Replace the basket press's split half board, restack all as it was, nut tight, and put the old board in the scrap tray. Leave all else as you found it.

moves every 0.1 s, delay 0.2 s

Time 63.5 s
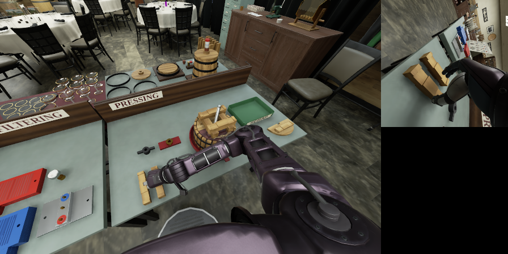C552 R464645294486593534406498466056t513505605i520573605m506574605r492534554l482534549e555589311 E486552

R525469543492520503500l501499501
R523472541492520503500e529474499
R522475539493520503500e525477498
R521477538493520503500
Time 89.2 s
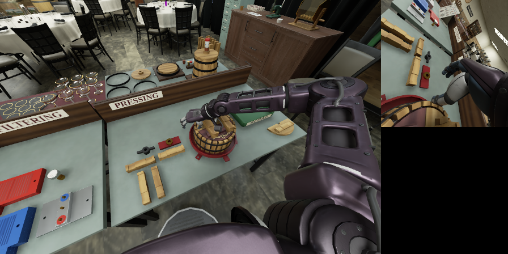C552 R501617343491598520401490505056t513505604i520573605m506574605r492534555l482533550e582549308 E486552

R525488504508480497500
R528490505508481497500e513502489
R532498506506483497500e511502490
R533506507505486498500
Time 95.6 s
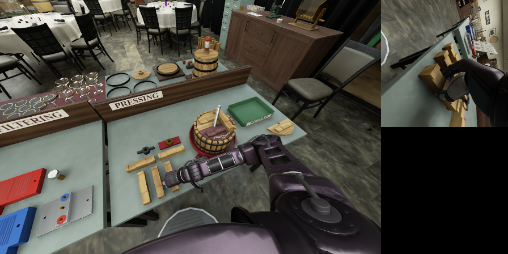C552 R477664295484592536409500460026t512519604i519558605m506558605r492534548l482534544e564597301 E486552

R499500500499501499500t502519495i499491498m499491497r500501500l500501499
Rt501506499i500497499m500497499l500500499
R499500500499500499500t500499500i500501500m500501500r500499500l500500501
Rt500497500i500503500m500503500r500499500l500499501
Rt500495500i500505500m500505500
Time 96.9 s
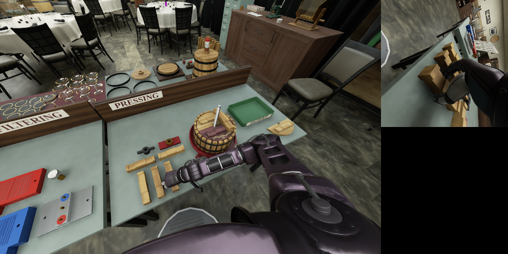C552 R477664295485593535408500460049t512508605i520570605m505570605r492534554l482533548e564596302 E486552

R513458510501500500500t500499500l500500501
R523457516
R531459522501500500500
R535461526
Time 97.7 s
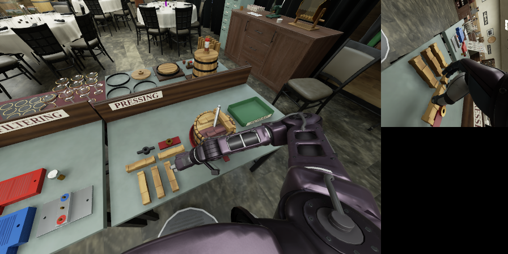C552 R492636306484592537408500460056t513505605i520573605m505573605r492534555l482533550e581572305 E486552

R539473535502500500500e526462480
R540473535e527477474
R540473533502500501500
R540472532
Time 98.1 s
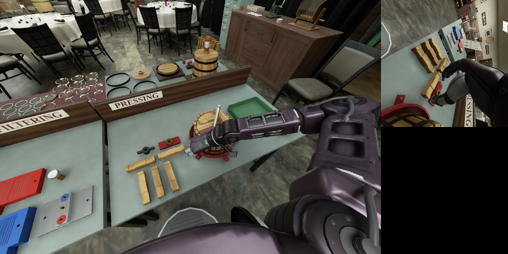C552 R507625319483590539408500460056t513505605i520573605m505573605r492534555l482533550e592555299 E486552

R541472531501500501500
R540474532501500501500
R540478535502500501500
R539485539
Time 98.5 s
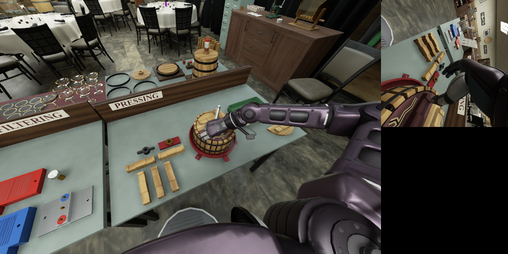C552 R524614333482589541408500460056t513505605i520573605m505573605r492534555l482533550e602552287 E486552

R537494542
R530507542501500500500
R522517536e487503520
R512524524
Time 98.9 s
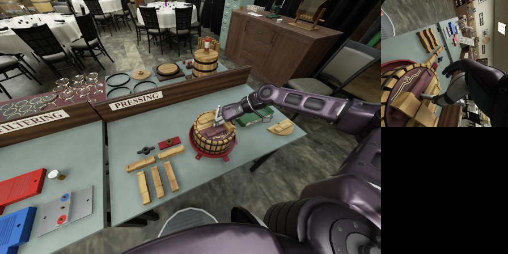C552 R539609348481589542408499460056t513505605i520573605m505573605r492534555l482533550e601552289 E486552

R505521512
R501513503
hold
hold
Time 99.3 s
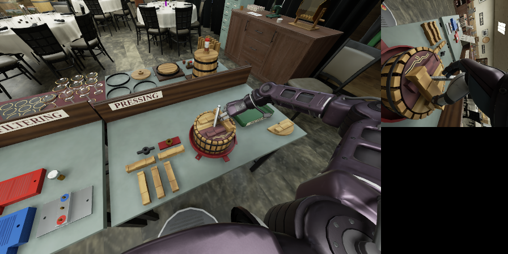C552 R544616357480588543408499460056t513505605i520573605m505573605r492534555l482533550e597554293 E486552

hold
hold
R500508498500500499500t500505500i500495500m500495500
R500516498
R500520498i500495500m500495500
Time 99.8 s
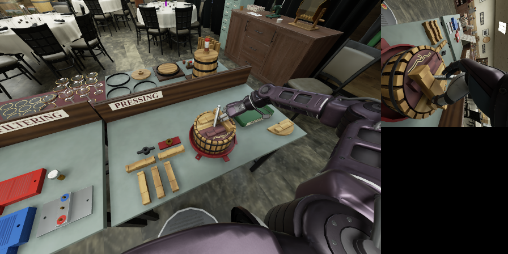C552 R544618357481588543408499460055t513505605i520573605m505573605r492534555l482533550e597554293 E486552

R500517499t500504500i500495500m500495500
R499510499t500504500i500495500m500495500
Rt500504500i500495500m500495500
R499500499t500504500i500495500m500495500
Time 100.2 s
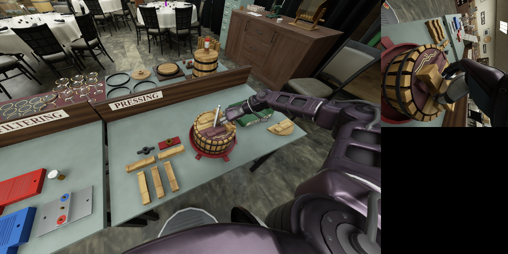C552 R545624357481588543408500460043t513510605i520567605m505567605r492534555l482533550e596557294 E486552

Rt500504500i500495500m500495500
Rt500504500i500495500m500495500
Rt500504500i500495500m500495500
Rt500505500i500495500m500495500
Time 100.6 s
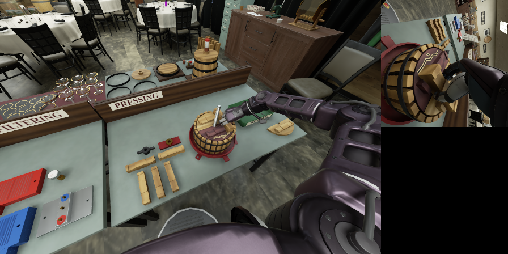C552 R544625357481588543408500460033t513515605i520560605m505561605r492534555l482533550e596557294 E486552

Rt500501500i500499500m500499500
Rt500510498i500496499m500496498r500500499l500500499
Rt501519495i499492497m500492496r500500498l501500498
Rt502525492i499489496m499489495
Rt502523493r500500497l501500498
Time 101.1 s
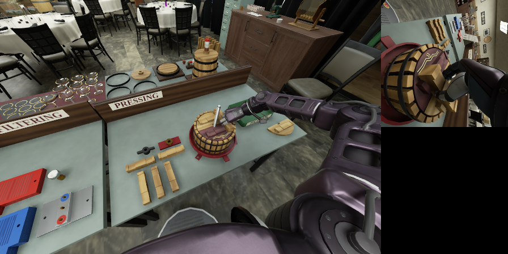C552 R545625357481588543408500460028t513517605i520558605m505558605r492534555l482533550e596557294 E486552

Rt502524493i499487497m499487496l500500498
Rr500500498
Rr500500498l500500498
R499499499
Rm500488495r500500498l501501498
hold
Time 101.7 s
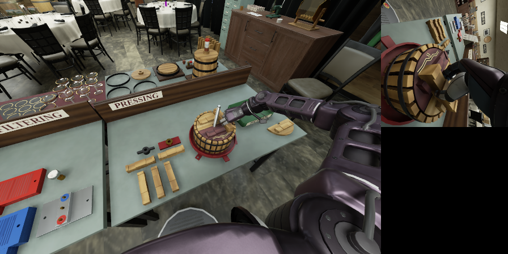C552 R544625357481588543408500460026t513518605i520557605m505557605r492533550l483533545e596557294 E486552

Rr499501498l500501498
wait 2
R499489498
R499478498
R500468498r500501499l500501499
R502465495
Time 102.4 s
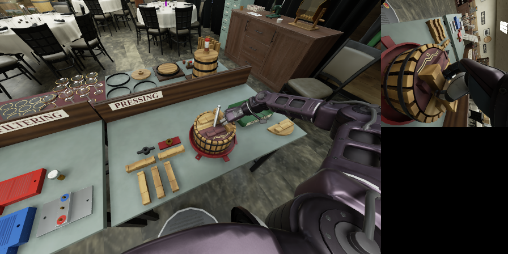C552 R544623356481588543408500460026t513518605i520557605m506557605r491534548l482534544e597556293 E486552

R511465487
R519468476
R524476461
R522485450501500500500
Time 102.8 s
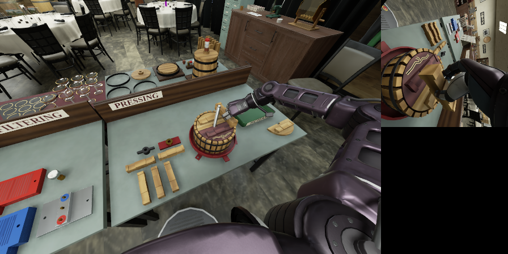C552 R547611354482588543408500460026t513518605i521557605m506557605r492535547l482535543e602552286 E486552

R510494443
R495499441
R478504444
R466507450500499501500e506504473
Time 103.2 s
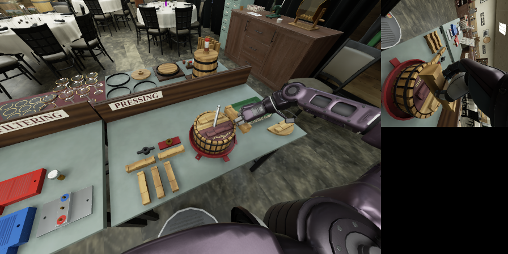C552 R554606336482588544408501460026t513518605i521557605m506557605r492535547l482535543e610553268 E486552

R457511457e502503489
R452513464501500501500t503525492i498488496r500501499e499503503
R449517469
R448521473
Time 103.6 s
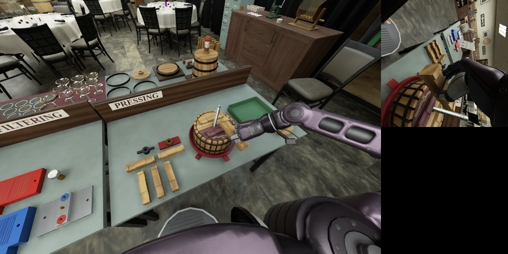C552 R544608319481588544408501460026t513518605i521557605m506557605r492535547l482535543e612553262 E486552

R449527478
R451533482501499501500
R455539485
R457544487
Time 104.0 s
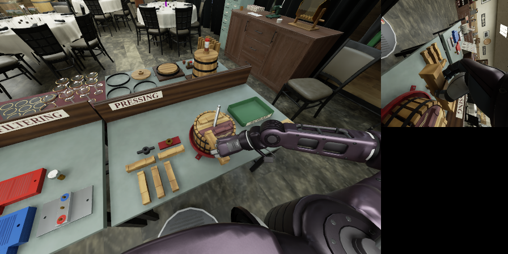C552 R525615309481587545408501460026t514518604i520557605m506557605r492536547l482535543e609554272 E486552

R459547490
R460548492
R460548494501500500500
R462545496
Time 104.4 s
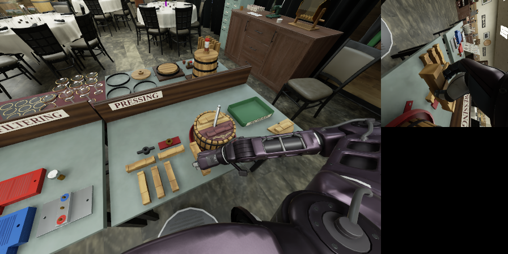C552 R507633303480587545409500459026t514518604i520557605m506557605r492536547l482535543e595569293 E486552

R468538497501501500500
R476528498
R486516499
hold
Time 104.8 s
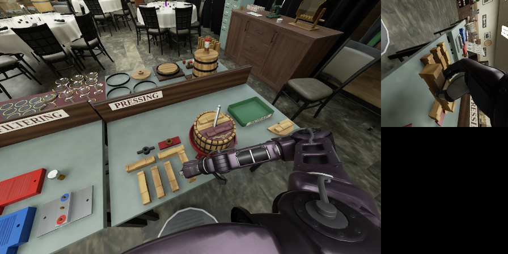C552 R494649301479587546409500460026t514518604i520557605m506557605r492536547l482535543e584585297 E486552

hold
hold
hold
hold
R500501500
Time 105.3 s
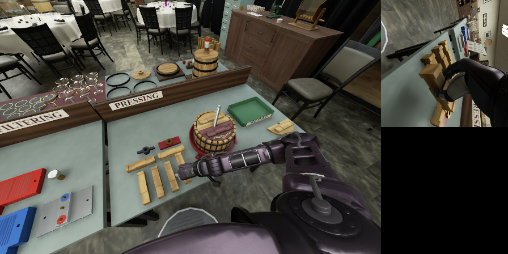C552 R492651301480586546408500460026t514518604i520557605m506557605r492536547l482535543e582587297 E486552

hold
R500501500
hold
Rt501524492
hold
R499501500
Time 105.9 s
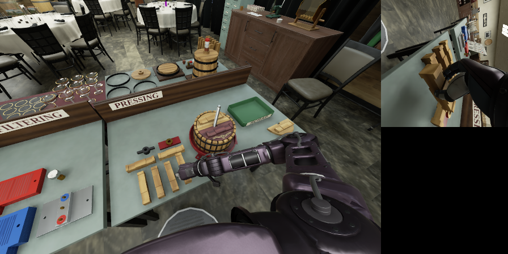C552 R492652302480586546408500460026t514518604i520557605m506557605r492536547l482535543e582587297 E486552

R499512500
R500523500
R500527500
R500522500
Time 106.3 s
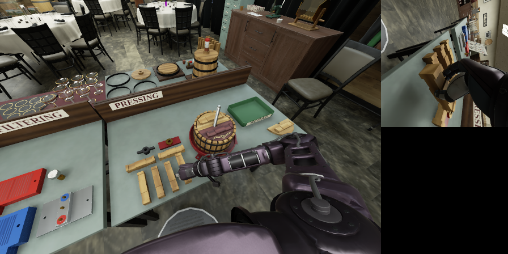C552 R492656302480586546408500460026t514518604i520557605m506557605r492536547l482535543e581589296 E486552

R499517500
R499513500
R500508499
R500503499
